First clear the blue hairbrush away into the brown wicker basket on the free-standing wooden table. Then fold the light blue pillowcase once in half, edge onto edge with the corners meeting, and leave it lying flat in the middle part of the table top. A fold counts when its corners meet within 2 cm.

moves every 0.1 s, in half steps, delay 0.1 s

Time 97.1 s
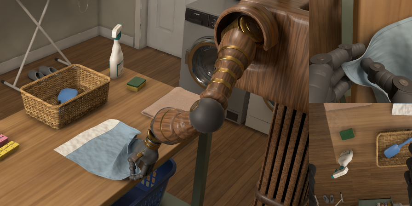C531 R489640734500600500439500420126t500425645i523574647m500574647r477574647e570605714 L495775586463593502426469560001t500509645i523497646m500490649r477499645e545670523

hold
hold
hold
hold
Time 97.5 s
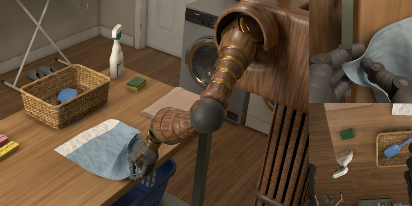C531 R489640734500600500439500420126t500425645i523574647m500574647r477574647e570605714 L495775586463593502426469560001t500509645i523497646m500490649r477499645e545670523

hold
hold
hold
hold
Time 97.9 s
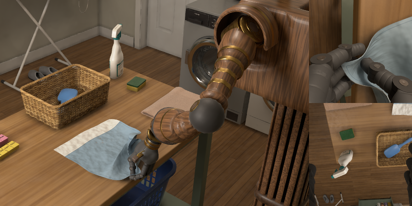C531 R489640734500600500439500420126t500425645i523574647m500574647r477574647e570605714 L495775586463593502426469560001t500509645i523497646m500490649r477499645e545670523

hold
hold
L502500500500502502500t500495498i500501499
L504502497t500498499i500498500m500505498r500497501
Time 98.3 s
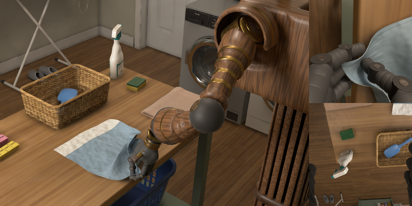C531 R489640734500600500439500420126t500425645i523574647m500574647r477574647e570605714 L495775586463593502426469560001t500509645i523497646m500490649r477499645e545670523

L506504497t500503500i500493500m500499498r500491501
L503504495
L503504495t500509500i500490500m500493498r500488500
L506504497t500504500i500495500m500496499r500494500
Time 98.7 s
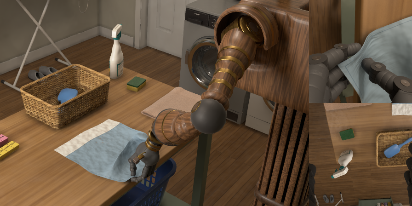C531 R489640734500600500439500420126t500425645i523574647m500574647r477574647e570605714 L496776586462593503427469561003t500511645i523491646m500490647r477491646e546670523

L506504497t500508500i500492500m500493500r500492500
L506502497t500504500i500495500r500495500
L505502495t500507500i500493500m500494500r500494500
L503504495m500496500
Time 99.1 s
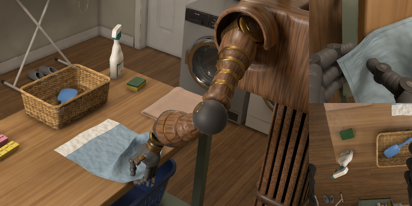C531 R489640734500600500439500420126t500425645i523574647m500574647r477574647e570605714 L497777585462593503427469561018t500518645i523483646m500483646r477483646e547670522

L504504497t500506500i500495500m500495500r500495500
L506504497
hold
hold
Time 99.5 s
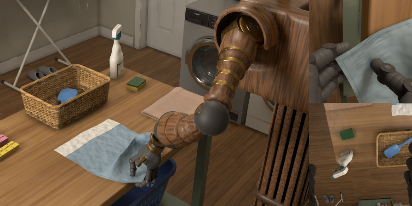C531 R489640734500600500439500420126t500425645i523574647m500574647r477574647e570605714 L498778584463593503427469561028t500524645i523478646m500478646r477478646e549671522

hold
hold
hold
hold
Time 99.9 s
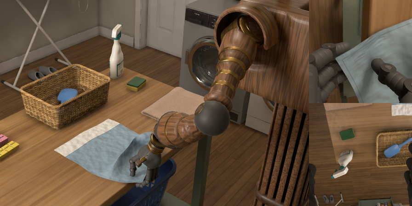C531 R489640734500600500439500420126t500425645i523574647m500574647r477574647e570605714 L498778584462593503427469561030t500525645i523477646m500477646r477478646e549671522

hold
hold
hold
hold
